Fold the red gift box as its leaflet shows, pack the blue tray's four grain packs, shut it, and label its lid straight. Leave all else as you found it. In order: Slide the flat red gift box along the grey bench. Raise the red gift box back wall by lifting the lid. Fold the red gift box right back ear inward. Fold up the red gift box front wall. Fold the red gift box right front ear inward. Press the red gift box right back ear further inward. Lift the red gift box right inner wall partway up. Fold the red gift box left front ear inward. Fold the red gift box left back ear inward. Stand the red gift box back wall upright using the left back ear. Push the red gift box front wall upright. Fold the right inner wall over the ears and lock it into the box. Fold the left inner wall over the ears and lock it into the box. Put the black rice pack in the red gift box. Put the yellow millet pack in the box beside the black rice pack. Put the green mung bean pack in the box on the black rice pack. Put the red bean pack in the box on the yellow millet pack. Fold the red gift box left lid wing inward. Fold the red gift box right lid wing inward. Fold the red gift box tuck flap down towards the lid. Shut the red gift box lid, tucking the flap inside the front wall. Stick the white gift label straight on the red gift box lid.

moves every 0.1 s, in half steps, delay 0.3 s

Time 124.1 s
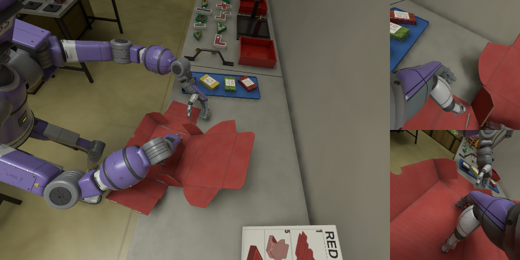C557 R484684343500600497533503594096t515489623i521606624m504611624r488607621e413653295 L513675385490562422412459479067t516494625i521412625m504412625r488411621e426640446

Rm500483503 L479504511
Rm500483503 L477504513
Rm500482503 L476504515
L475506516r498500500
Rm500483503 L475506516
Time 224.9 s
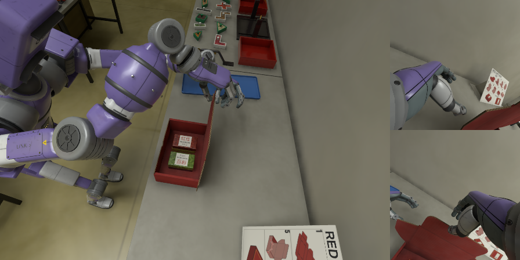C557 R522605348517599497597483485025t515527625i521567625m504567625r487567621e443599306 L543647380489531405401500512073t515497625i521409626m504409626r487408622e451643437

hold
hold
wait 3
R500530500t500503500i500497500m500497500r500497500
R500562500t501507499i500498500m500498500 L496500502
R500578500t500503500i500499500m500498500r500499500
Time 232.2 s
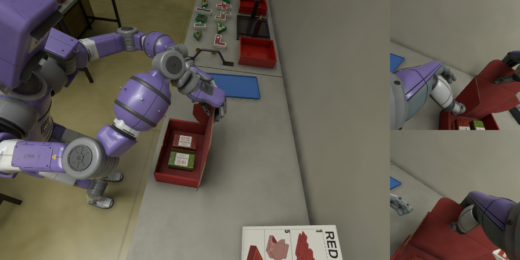C557 R522623348517599497597483485002t515535624i520552625m505552625r487552622e445610300 L516640380506545411400498492067t515493624i521412626m504411625r487412622e430634466

R493460440522510501500t500493501i501510501m500509501r500508499 L501458486530496493500t500496500m500505500r500505500
R489488419529514502500t500490500i501512500m499511500r500512500 L511458473533502493500t500494500i500505500m500505500r500505500
R488504410533514503500t500485500i501516500m499514500r500514501 L517458465534506491500t500496500i500505500m500505500r500505500
R486504406536516502500t500483500i500517500m500517500r500516501 L519458462536508490500t500494500i500506500m500505500r500506500
R485504408538516504500t500482500i500518500m500517500r501514501e479532419 L520458460536508490500t500496500i500506500m500505500r500506500
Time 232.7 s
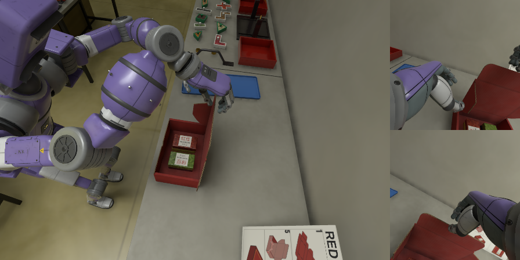C557 R521604341516599505597485479017t515529624i520561625m505562625r487562621e443601299 L511630384522564426403506476051t515486624i521420626m504420625r487421622e430626468

R487504409535514504500t500487500i500514500m500515500r500514500e476530426 L520456460536508490500t500496500i500506500m500505500r500506500
R487506409535514504500t500493500r500511499e474532432 L520456460536510490500t500496500i500506500m500505500
R487512409535514504500r500506499e471536435 L519462459537510491500t500496500m500505500
R492514416534512501500 L519458459536508490500t500496500
R497528425534506498500 L519460459534508488500t500493499i500505499
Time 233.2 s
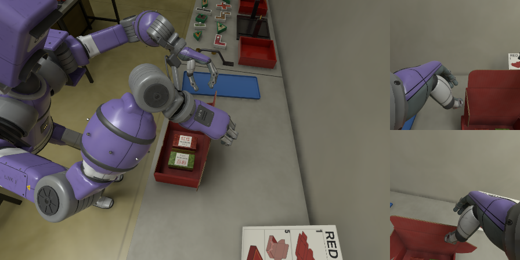C557 R518605319517593534593496464068t515505625i521588625m504587626r488585622e439609278 L516619375524582448403520487036t515479624i521429626m504428625r487430622e443618455

R507552438535500494500 L520460460536508490500t501487497i500507498m500503499
R516570449533494487500 L520462460536508490500t500499500i500499500m499500500
R521580456532490484500 L516466457532508492500t500504501
R523584457533488483500 L512470449528508496500m500499501
R524586458533490483500 L504484430520504503500e512456416
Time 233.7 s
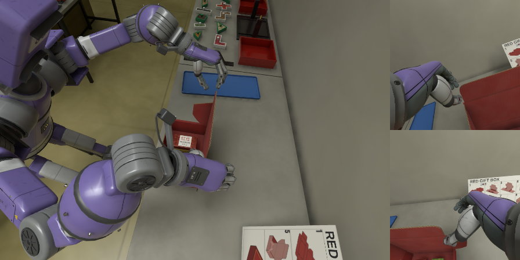C557 R517611299520578560590509458073t515502625i521591625m504591626r488591621e431622263 L521609365529593476405530503019t515469623i521437625m504434625r487432622e452606438

R524586458532490482500 L495498408511502511500
R524586458532488482500 L488506397507500518500
R525584461532488482500 L487510399504500518500
R523572477527490485500 L489508426503500512500
R519556502521492489500 L493506460501500506500
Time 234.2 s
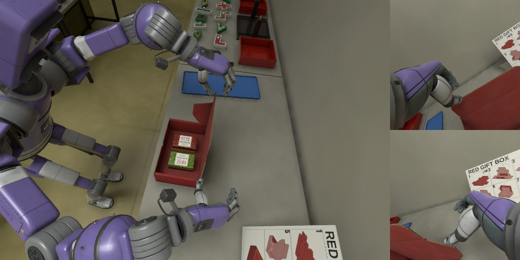C557 R523632288523553581595506469073t515502625i521591625m504591626r488591621e423643258 L523603350527596495405528515025t515473624i521433625m504433626r487432622e456596417

R514532538513492493500 L498502486499500502500
R509512560504492498500 L500500497
R505500546
hold
hold
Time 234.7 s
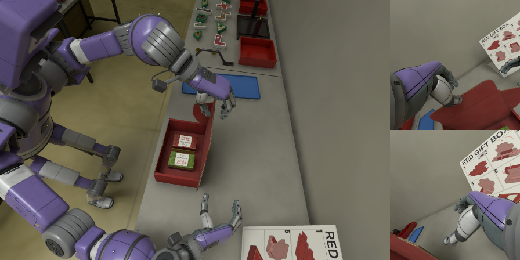C557 R528647286520531593598500479073t515502625i521591625m504591626r488591621e425653266 L520605333517598497403518515025t515473624i521433625m504433626r487432622e456594399

R500500500
hold
hold
hold
L500498500
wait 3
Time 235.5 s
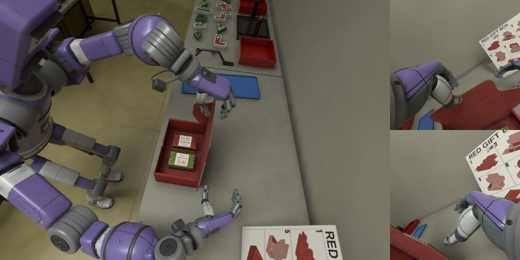C557 R528647292518531593598500481073t515502625i521591625m504591626r488591621e426654267 L520605333518598497403518515025t515473624i521433625m504433626r487432622e456594400

R497500500 L500532500t500497500i500501500m500501500r500503500
R496500499 L500562500t500490498i500505499m500503499e513528520
R496500499 L502578501t500497500i500501500m500501500e513536525
R494500501 L500574500t500492498i500505499m500503499r500504500
R494500501 L500552497t500502501i500501500m500502500
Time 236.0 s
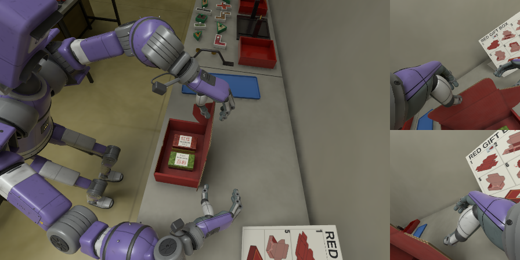C557 R528647292518531593598500481073t515502625i521591625m504591626r488591621e426654267 L520609333518598497403518515023t515471624i521434625m504434626r487434622e456595400

R494500501 L500526500t500499500m500501500r500504500
R493500500 L500512500t501490497i500505499m500503499r500503500
R493500500 Lt502483494i500509497m500505498r500503500
R494500501 Lt502477490i500513495m500507497
R494500501 L500498500
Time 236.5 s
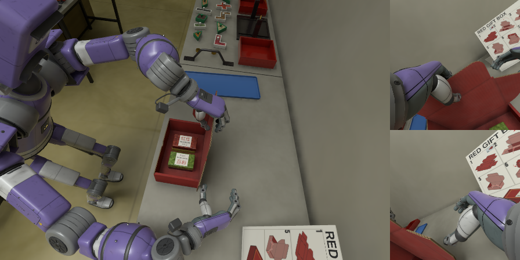C557 R527647292518531593598500481073t515502625i521591625m504591626r488591621e424655266 L520622333518598497403518515014t515466624i521438625m504437625r487439622e459602405

R494500501 Lt502482491i499512495m500505498
R494500501 L500498500r500501499
R494500501 L500502500t502481490i499514494m500506498r500503499
R494500501 L500506500i499515494r501506498
R494498501 L500512500t503481491m501506498
